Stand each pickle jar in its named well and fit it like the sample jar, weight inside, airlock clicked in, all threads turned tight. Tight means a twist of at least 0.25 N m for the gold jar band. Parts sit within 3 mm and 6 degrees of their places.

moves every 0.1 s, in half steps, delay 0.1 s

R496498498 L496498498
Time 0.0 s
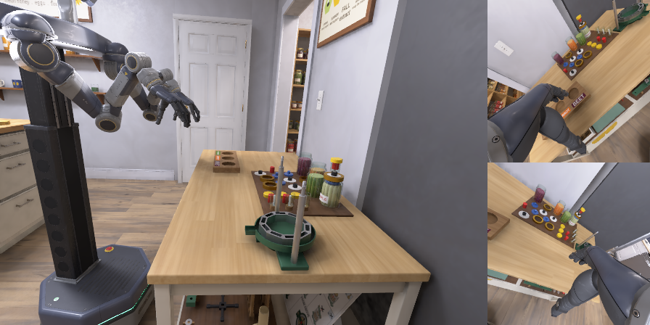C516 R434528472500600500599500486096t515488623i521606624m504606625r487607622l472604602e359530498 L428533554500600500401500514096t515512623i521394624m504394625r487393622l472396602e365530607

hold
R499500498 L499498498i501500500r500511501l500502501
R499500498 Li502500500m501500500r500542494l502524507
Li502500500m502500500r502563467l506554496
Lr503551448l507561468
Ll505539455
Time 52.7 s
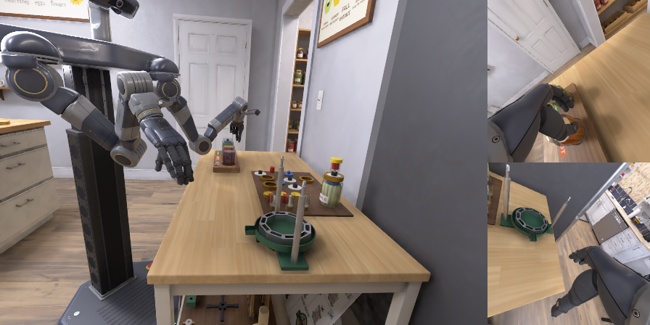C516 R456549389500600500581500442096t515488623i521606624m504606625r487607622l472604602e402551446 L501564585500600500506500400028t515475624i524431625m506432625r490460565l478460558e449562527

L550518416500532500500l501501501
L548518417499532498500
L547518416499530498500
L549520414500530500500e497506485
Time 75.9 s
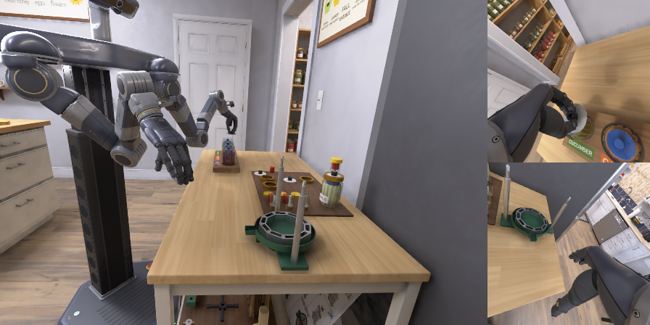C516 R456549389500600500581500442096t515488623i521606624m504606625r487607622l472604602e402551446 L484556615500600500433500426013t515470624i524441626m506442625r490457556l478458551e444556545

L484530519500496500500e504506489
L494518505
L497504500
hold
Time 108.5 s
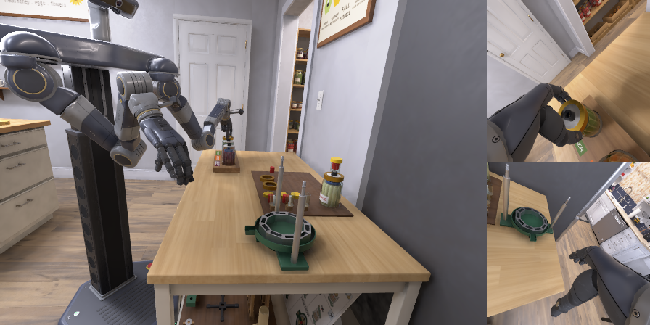C516 R456549389500600500581500442096t515488623i521606624m504606625r487607622l472604602e402551447 L482565619500600500469500405063t515493625i524415625m506414625r490460559l479460553e451558536

L496508498499602498500t503459491m500521496
L496508498500602500500t502460492i498520498r499499499l500499499
L496508498500604500500t502461492m500520496l500499499
L497508500497604500500i498519498r500499499
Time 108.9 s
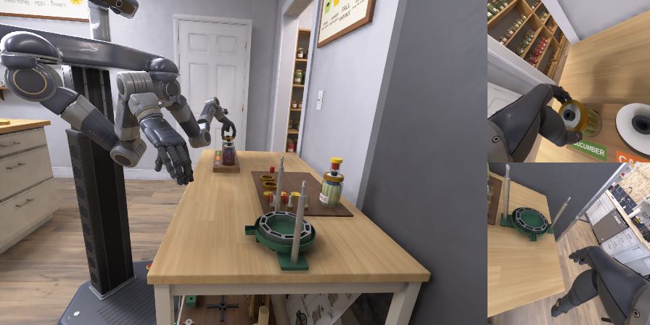C516 R456549389500600500581500442096t515488623i521606624m504606625r487607622l472604602e402551447 L482565619500600501411500454063t515493625i524415625m506414625r490459557l478459552e447552547

L497508500497604500500t502462492r500498499
L497508500499604498500
L496508501500600500500
L496508501500594500500
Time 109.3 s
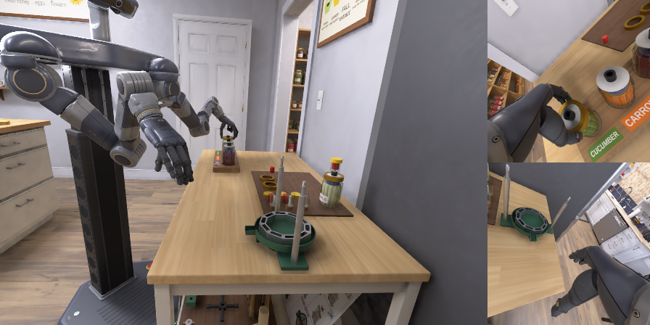C516 R456549389500600500581500442096t515488623i521606624m504606625r487607622l472604602e402551446 L481566619500600500405500530064t516493624i524415625m507414625r490457556l478459551e444537563

L497508500500580500500
L497508500500564500500
L494506499500548500500t500463493i498518498m499518497
L494506499500526500500
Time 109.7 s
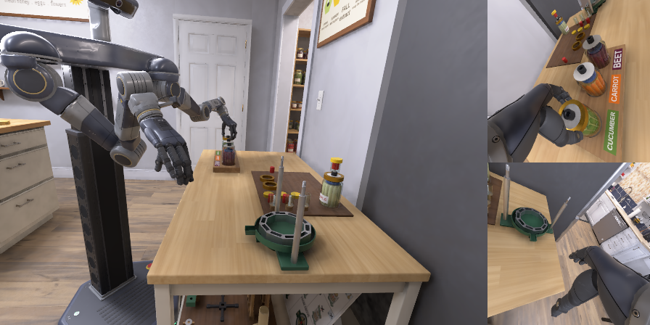C516 R456549389500600500581500442096t515488623i521606624m504606625r487607622l472604602e402551446 L481566619500600500435500576064t517493624i524415625m507414625r490457556l478459551e443520572

hold
L497506500
hold
hold
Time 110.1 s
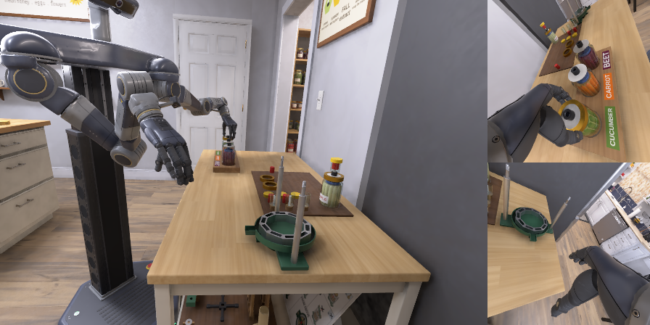C516 R456549389500600500581500442096t515488623i521606624m504606625r487607622l472604602e402551446 L481566619500600500441500581064t517493624i524415625m506414625r490457556l478459551e443518573

L497504500t499477498i499511500m500512499
L497502500t500496500i500502500m500502500
L497500500t500501500i500499500m500499500
L497500500500496500500t500502500i500498500m500498500
L497500500500476500500t500503500i500497500m500497500
L497498500500454500500t500507500i500494500m500494500r500501501l500501501
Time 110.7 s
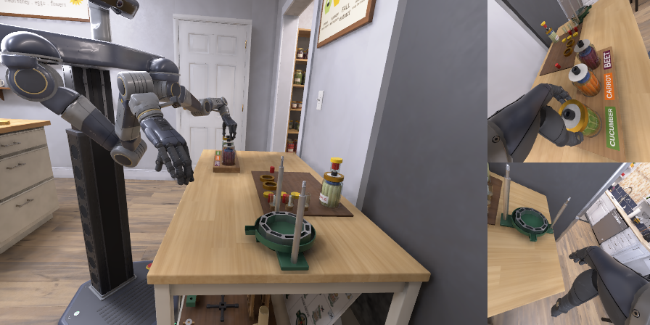C516 R456549389500600500581500442096t515488623i521606624m504606625r487607622l472604602e402551446 L481566619500600500435500576070t517496624i524411625m506411625r490457556l478459551e443522571

L496498498500436500500t499509500i500490500m500490500r500501502l501502503
L496498498500422500500t499505500i500494500m500494500r500502506l501502505
L496498498500414500500t499501500i500498500m500499500r500501504
L497498500500406500500t499498500
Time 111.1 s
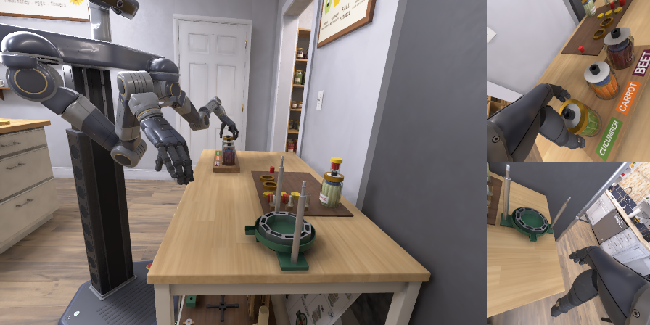C516 R456549389500600500581500442096t515488623i521606624m504606625r487607622l472604602e402551446 L481566619500600500404500528085t516503624i524404625m506404625r490459561l479461555e443541561

L499498498500400500500i500501500r500502503l500500502
L497498500500398500500r500502503
L497498500500398500500r500501503l500500502
L497496500500400500500r500500502l500500502
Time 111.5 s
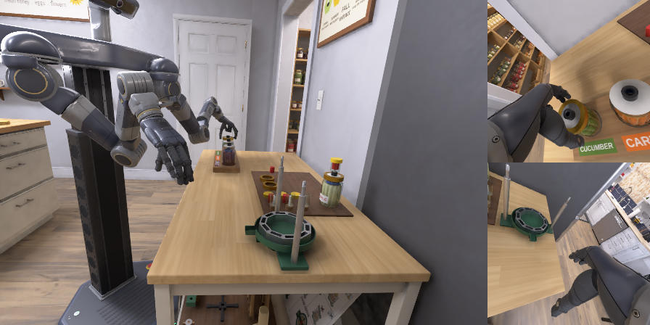C516 R456549389500600500581500442096t515488623i521606624m504606625r487607622l472604602e402551446 L481566619500600500412500452082t515502624i524405625m506405625r490461564l478461557e446554546

L497496500500400500500
L500498500500398500500r500499501
L500498500500398500500r500499501
L500498500501398502500l501500501
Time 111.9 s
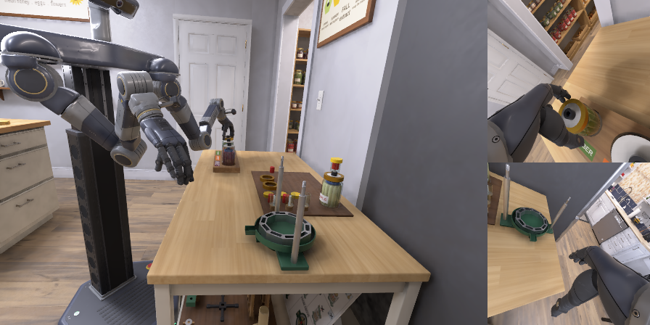C516 R456549389500600500581500442096t515488623i521606624m504606625r487607622l472604602e402551446 L481565619501600500471500404082t515502624i524405625m506405625r490460565l478461559e451558535

L500498500500398503500e535482494
L498496501498398501500
L497496500500402500500
L499498498501414502500
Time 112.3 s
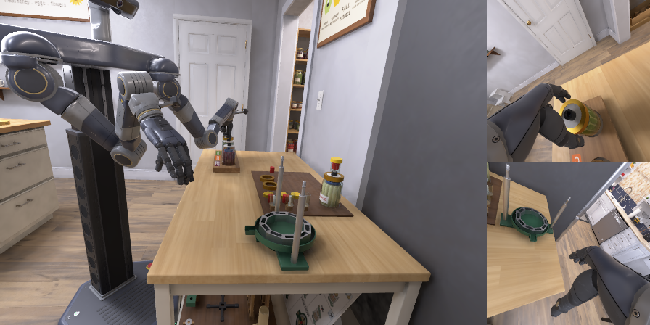C516 R456549389500600500581500442096t515488623i521606624m504606625r487607622l472604602e402551446 L481565619501600500546500411082t515502624i524405625m506405625r490460566l479461560e459552535

L499498498500434503500
L497496500498464501500
hold
hold
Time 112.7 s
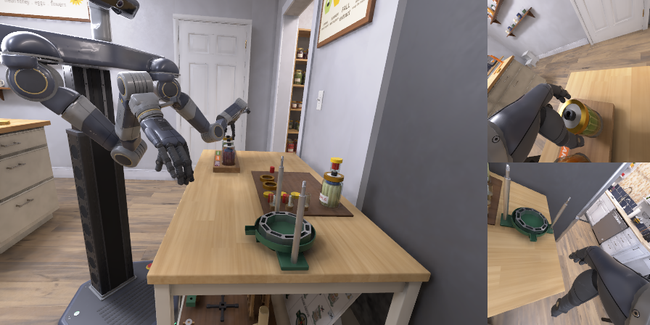C516 R456549389500600500581500442096t515488623i521606624m504606625r487607622l472604602e402551446 L481565619500600500572500430082t515502624i524405625m506405625r490460566l479461560e464547538

hold
L500500500t500494500i500505500m501506500
L504502502t500488500i500512500m501512500
L501502502t500489500m500512500
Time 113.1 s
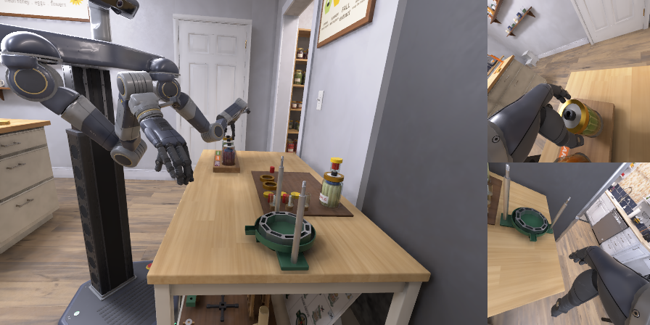C516 R456549389500600500581500442096t515488623i521606624m504606625r487607622l472604602e402551446 L482566619500600500571500430071t515496625i524410626m507411625r490460566l479461560e464546538

Lt500489500i500511500m500506500
Lt501487500i499505500m500506499r500500499l500500499
L499498498500508500500t502470497i498512500m500513498r500500497l500500497
L499502498500542500500t503457492i498518499m499520496
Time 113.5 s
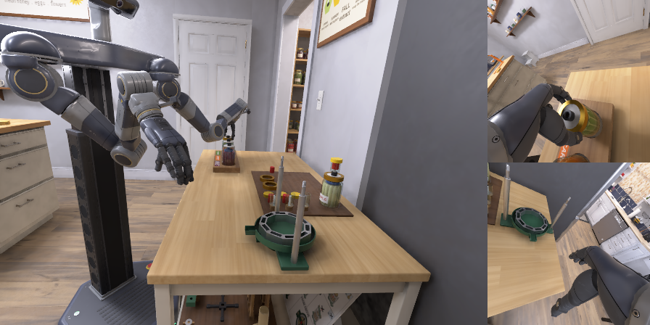C516 R456549389500600500581500442096t515488623i521606624m504606625r487607622l472604602e402551446 L482566619500600500570500428065t515493625i524413626m506413625r490460565l479461559e464547538

L499504498499578498500t502459492i499519499r500500497l501500497
L498504497499594498500t502458490i499522497m500523495r500500497l501499498
L496506498500598500500r500500497l501499498
L496508498500600500500r500500497l500500498e452532498
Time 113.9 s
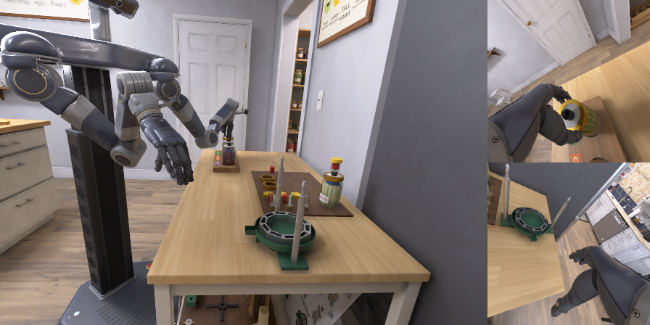C516 R456549389500600500581500442096t515488623i521606624m504606625r487607622l472604602e402551446 L482566619500600500511500401064t516492625i525413625m505413625r490460561l479460555e455556533

L496510498500600500500r500500497l500500498e456520510
L496512498500598500500e465508521
L496512498499598498500r500499498l500499498
L496514498497598500500
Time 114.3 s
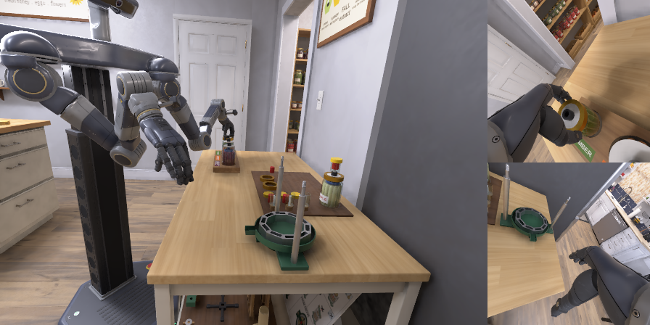C516 R456549389500600500581500442096t515488623i521606624m504606625r487607622l472604602e402551447 L482566619500600501440500420064t515492624i525414625m505413625r491460558l479460553e448558538

L497516500497598500500t502460491i497520498m501522495r499499498l500499498
L496518498497600500500
L496518498500600500500m501520496r499499499l500499499
L496520498498598501500
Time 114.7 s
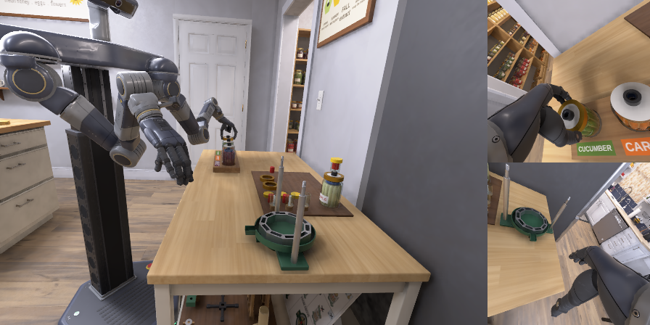C516 R456549389500600500581500442096t515488623i521606624m504606625r487607622l472604602e402551446 L482566619500600501401500483064t515493624i524414625m506414625r490459557l478459551e445550551

L496522498497598500500t502460492i498518499m500519497r500498499
L497524500497596500500
L497524500497590502500
L497524500497572502500
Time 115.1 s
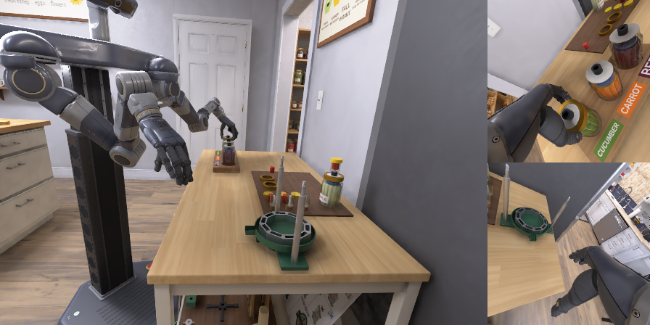C516 R456549389500600500581500442096t515488623i521606624m504606625r487607622l472604602e402551446 L481567619501600501415500552064t515493624i524414625m506414625r490457556l478458551e442534566

L498522501498552501500
L500522500498542501500
L499522498500536503500t502459491i498519498m500520496
L497522500500524503500
